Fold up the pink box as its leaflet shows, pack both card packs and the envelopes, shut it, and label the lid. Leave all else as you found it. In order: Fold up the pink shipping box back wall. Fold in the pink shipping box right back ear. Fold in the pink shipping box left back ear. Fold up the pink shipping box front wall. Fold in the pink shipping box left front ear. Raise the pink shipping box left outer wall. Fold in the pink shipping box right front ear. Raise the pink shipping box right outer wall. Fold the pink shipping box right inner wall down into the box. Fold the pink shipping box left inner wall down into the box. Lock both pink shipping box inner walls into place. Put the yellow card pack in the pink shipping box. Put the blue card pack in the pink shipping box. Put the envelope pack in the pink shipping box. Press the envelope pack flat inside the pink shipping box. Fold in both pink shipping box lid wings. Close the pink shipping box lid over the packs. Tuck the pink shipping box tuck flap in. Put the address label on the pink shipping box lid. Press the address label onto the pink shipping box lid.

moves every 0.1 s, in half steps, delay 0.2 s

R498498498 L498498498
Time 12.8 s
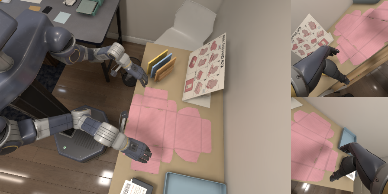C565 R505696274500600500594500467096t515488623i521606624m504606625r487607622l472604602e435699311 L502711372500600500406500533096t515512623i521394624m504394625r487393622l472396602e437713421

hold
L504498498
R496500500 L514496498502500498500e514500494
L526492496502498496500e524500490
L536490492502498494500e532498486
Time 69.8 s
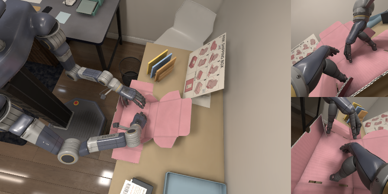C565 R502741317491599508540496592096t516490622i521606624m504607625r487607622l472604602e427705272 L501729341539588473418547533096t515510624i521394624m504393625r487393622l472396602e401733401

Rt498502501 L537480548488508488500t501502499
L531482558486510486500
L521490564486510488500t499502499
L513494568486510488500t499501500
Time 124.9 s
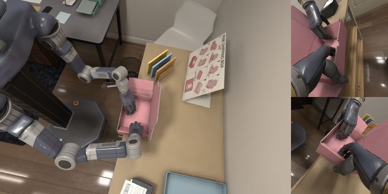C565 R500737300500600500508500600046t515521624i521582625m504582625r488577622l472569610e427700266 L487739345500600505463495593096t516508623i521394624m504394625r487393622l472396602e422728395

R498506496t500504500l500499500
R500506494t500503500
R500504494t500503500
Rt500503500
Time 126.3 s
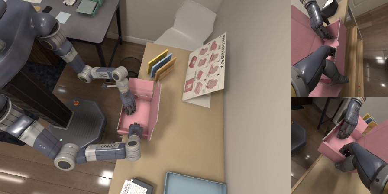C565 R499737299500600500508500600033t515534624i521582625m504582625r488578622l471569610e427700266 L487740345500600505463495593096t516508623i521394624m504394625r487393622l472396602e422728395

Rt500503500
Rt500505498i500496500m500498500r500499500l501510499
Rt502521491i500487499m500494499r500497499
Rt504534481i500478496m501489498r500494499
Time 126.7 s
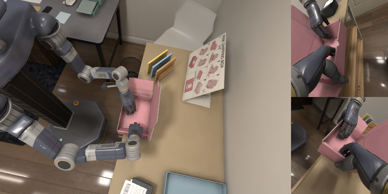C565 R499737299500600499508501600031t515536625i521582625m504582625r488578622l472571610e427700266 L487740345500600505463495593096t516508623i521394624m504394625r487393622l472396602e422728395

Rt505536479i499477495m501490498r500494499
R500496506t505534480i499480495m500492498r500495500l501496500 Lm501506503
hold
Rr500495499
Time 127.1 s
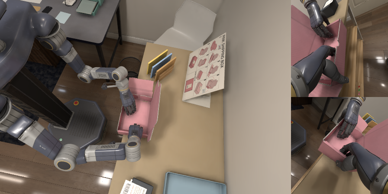C565 R499737298500600499509501600019t515542622i521575625m504575624r487573621l472578609e426700266 L487740345500600505463495593096t516508623i521394624m504394625r487393622l472396602e422728395

R500496506r500498500l500500501
Rl500502500
Lm502505502
Rt505533481r500499500l500498500
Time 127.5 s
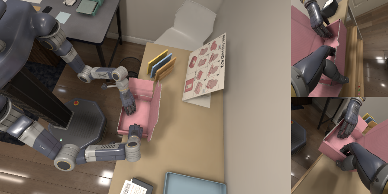C565 R499737298500600499509501600017t515542622i520575625m504574624r487573621l473575609e426700265 L487739345500600505463495593096t516508623i521394624m504394625r487393622l472396602e422728395

hold
Rt505532481l500499500
Rl500502500
Rt505531482
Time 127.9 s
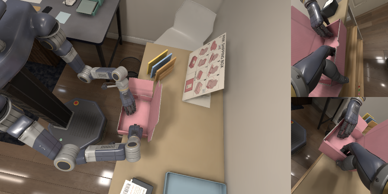C565 R499737297500600499509501600015t515544622i520573625m504573623r487572621l473574609e426700265 L487740345500600505463495593096t516508623i521394624m504394625r487393622l472396602e422728395

Rl500501500 Lm502504502
Rt505532481i500481495m500493499r501495499l500498500
hold
Rr500497500l500498500
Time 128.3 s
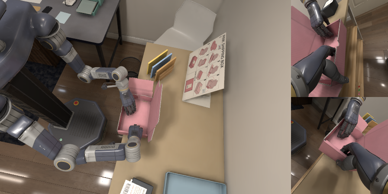C565 R499737297500600499509501600012t515545622i521572624m504572623r487571621l473575609e426700265 L487740345500600505463495593096t516508623i521394624m504394625r487393622l472396602e422728395

Ri499485496m501496499r500502501l500498500 Lm502503503
Rt505532482i499484496m501496499r500497500l500498500
Rm500496499l500498500
Ri500485495m500496499r500495499l500498500 Lm503501502
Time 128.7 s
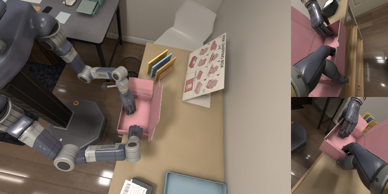C565 R499737297500600499509501600004t515548621i520567624m504568623r488569622l472572609e426700265 L487739345500600505463495593096t516509623i521394624m504396626r487393622l472396602e422728395

Rm500495499r500499500l500498500
Rr500501500l500498500
Rt506531481 Lm503500501
hold
Rr500498499l500501500 Lm503499501
Rr500497499
hold
Rl500499500 Lm503499501
Rr500499500
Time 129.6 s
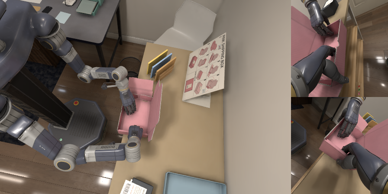C565 R499737297500600499509501600004t515548622i521567624m504567623r488566621l472570609e426700265 L487739345500600506463495593096t516509623i521394624m504395625r487393622l472396602e422728395

Lm503498501
Rt506530482m500496498l500501500 Lm503498502
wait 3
Rl500499500 Lm503497501
hold
hold
Rl501501500 Lm503496501
hold
hold
Rl500499500
Rl500498500 Lm503496501
hold
Rt506529482l500501500 Lm503495501
hold
Rt506529483
Rl500499500
hold
Lm503494501
Rl500501500
hold
Lm503494500
hold
Rl500499500
hold
Rr500498499 Lm503494500
Rl500501500
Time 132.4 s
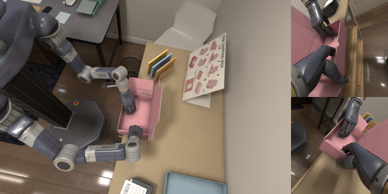C565 R499737297500600499509501600004t515548622i521566624m504567623r488566620l472570609e426700265 L487740346500600506462494593096t516508623i521394624m504394625r487393622l472396602e422728395

hold
Rr500498499
Lm502494500
Rr501497499l500499500
Lm502493501
hold
Rt506528483r500497499l500501500
hold
hold
Rl500499500
hold
Rt506528484 Lm502493500
Rl500501500
Lm502492499
hold
hold
Rl500499500
hold
hold
Rl501501500
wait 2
Rr500496499l500499500 Lm502493501
Rl500498500
Rr500497499
Rr500498499l500501500
hold
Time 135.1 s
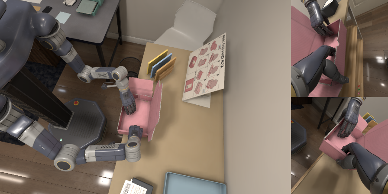C565 R499737297500600499509501600004t515547622i521566624m504566623r488565620l473569609e426700265 L487739346500600506463495593096t516508623i521394624m504394625r487393622l472396602e422728395

hold
Rr500496499l500499500
hold
hold
Rr501498499l500501500 Lm502492500
hold
hold
Rr500496499
Rl500499500
hold
Rr500497499 Lm502492499
Rr500498499l500501500
hold
Rr500497499
Rr500496498
Rl500499500
hold
hold
Rl500501500 Lm502492501
hold
hold
Rl500499500
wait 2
Rl500501500
L492504500t500493502i500508501m501506500r500508500l500506503
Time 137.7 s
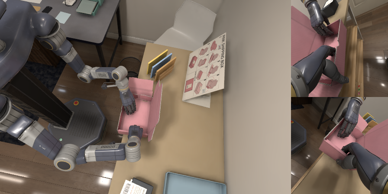C565 R499737297500600499509501600004t515547622i521566624m504566623r488565619l472569609e426700265 L487739346500600506463495593096t516508623i521394624m504394626r487393622l472396602e422728395

L492470500t500486503i499504501m500502500r500506500l500504502
Rt506530484i499483495m500494498r501496499l501497500 L502434496502502504500t500469501i499512503m500509500r500505500l500503502
Rt505528485i499481494m500493498 L522410494488498496500t502457496i499519504m500512501r500502500l500501501
Rt504527485i499480493 L536410498478496492500t502463493i499521503m500512500r500503500l500502501
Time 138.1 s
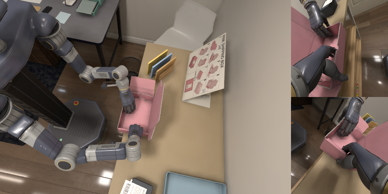C565 R499737299500600499508501600003t516550622i521569624m504567623r488565619l472570609e427700266 L487733346497600507463492593078t516492626i521401626m504398626r487400622l472400604e427726393

Ri500479493m500492497 L546418511476498492500t499525499i501494497m500501499r500503500
L547436537478504498500t498538502m500497499l500502501
L531464548486506502500i501488497
L510488530t500508499i500501499m500503500r500504500l500502501
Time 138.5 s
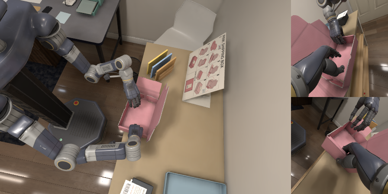C565 R499736299500600500508500600003t517550622i521569625m504567623r488563619l473567609e426700266 L497715348501600490463509592069t515490625i521407626m504405625r487403622l472404607e437720392

Lt500504500i499500500m500499500r500501500l500499500
Li500499500m500499500r500499500
Rt502527484i499478492r500497499l500501500 L500498502
R498498492500498500500 L516494518494492506500
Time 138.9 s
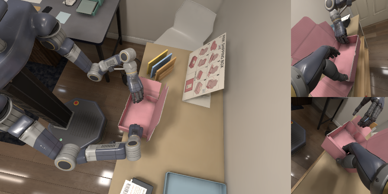C565 R499736299500600500509500600003t518550622i522569625m504566623r489563619l473567609e426700266 L498714351500599488464511593082t515502624i521405625m504405625r487404622l472405607e438720393

R496498482500496500500 L537490538488482516500
R496498476500496500500 L547488549486478520500
R496500474500496500500t501527484l500499500 L549486549486476520500
R496500474500496500500 L547488549486476518500
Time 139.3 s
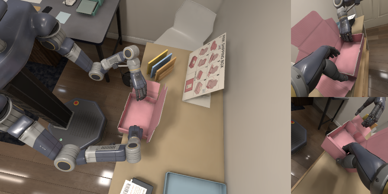C565 R499736295500600500506500600003t517550622i522569625m504566623r488563619l473568609e426700265 L505712358492598481453514587083t515503624i521404625m504404625r487403622l472405607e443717395

R494498476500496500500 L543488551484478518500
R496498484500496500500 L525490554482478516500
L505494556480478514500
L481502558476482510500
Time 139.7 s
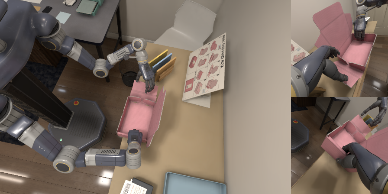C565 R498737290500600500504500600003t517550622i521569625m504566623r488563619l473567609e426698263 L513709368483593467437516576083t515503624i521404625m504404625r487403622l472405607e448713398

R496498502 L463504558472484506500
L453506557470484504500
L451508557470484504500
L451508557472484506500e452532517
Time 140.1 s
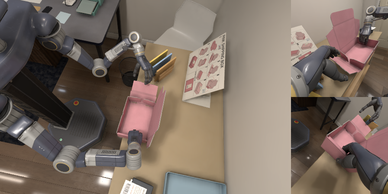C565 R498736290500600500503500600003t517550622i521569625m504566623r488563619l473567609e426698263 L507710380484583446426526562083t515503624i521404625m504404625r487403622l472405607e441719401

L453508557472486506500e452528521
L469504538480490504500
L486502514
Rt500527484l500501500
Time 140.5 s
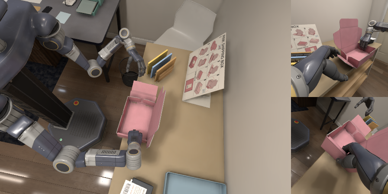C565 R498736290500600500503500600003t517550622i521569625m504566623r488563619l473567609e426698263 L498711391488570430419534548083t515503624i521404625m504404625r487403622l472405607e431725404

hold
hold
hold
L496498500
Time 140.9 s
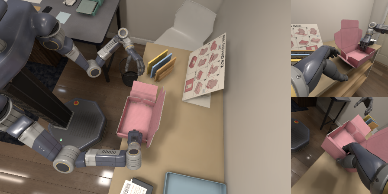C565 R498736290500600500503500600003t517550622i521569625m504566623r488563619l473568609e426698263 L498711391488570430419534548083t515503624i521404625m504404625r487403622l472405607e431725404

R496498500 L496496498
hold
L496498500
hold
hold
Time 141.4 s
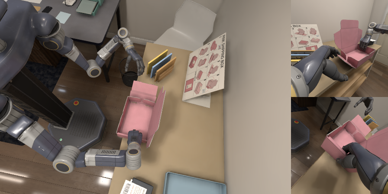C565 R498736290500600500503500600003t517550622i521569625m504566623r488563619l473568609e426698263 L497711391487570430419534548083t515503624i521404625m504404625r487403622l472405607e431725404

L500526502502508500500
L502552504506516500500
R498498500 L504562504506520502500
L502556500506518502500
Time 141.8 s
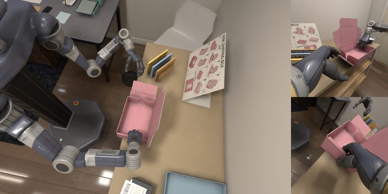C565 R498736290500600500503500600003t517550622i521569625m504566623r488563619l473568609e426698263 L497716391483571432422533554083t515503624i521404625m504404625r487403622l472405607e431725405

L496534476506514500500
L491508454504510500500
L495482446506516500500
L503462450510524498500e534482510
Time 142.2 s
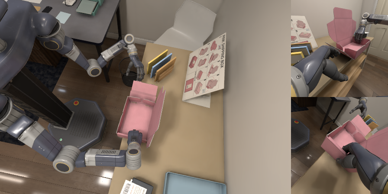C565 R498736290500600500503500600003t517550622i521569625m504566623r488563619l473568609e426698263 L497725387475573437428530563083t515503624i521404625m504404625r487403622l472405607e431725404

Rt499527484i499477492m501492497r500498500l500499500 L509454454512530498500e546472525
L511458458514530498500e550466527
L514466464514530494500e548464523
Rr500496499l500501500 L514478468512530492500i500499500e546464519
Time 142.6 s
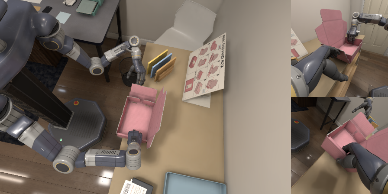C565 R498736290500600500503500600003t516550622i521569625m504567623r488564620l473567609e426698263 L499716377464579451444524579083t515503624i521405626m504404625r487403622l472405607e439719408

L516484470512528490500e542462517
L516486470512528488500e542458515
L516488472512528486500e540458511
Rl500499500 L516490474512528484500e536458510
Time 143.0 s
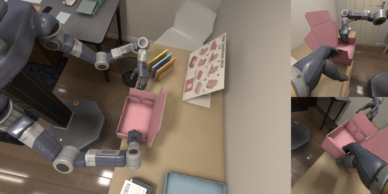C565 R498736290500600500503500600003t516550622i521569625m504567623r488564620l473568609e426698263 L502713370460586468465518592083t515503624i521405626m504404625r487403622l472405607e449711412

L514494474510526482500e532462508
L512496476508524480500i500498499e526468500
L512498476508524478500
L512496476508524478500i500499500
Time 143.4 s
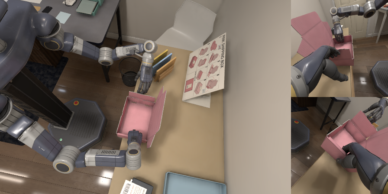C565 R498736290500600500503500600003t516550622i521569625m504567623r488564620l472567609e426698263 L506712365467593483487514598083t515503624i521404625m504404625r487403622l472404607e456703413

L512498478508524478500
L510498480506524480500m500499500
L506498486504514488500
Rl500501500
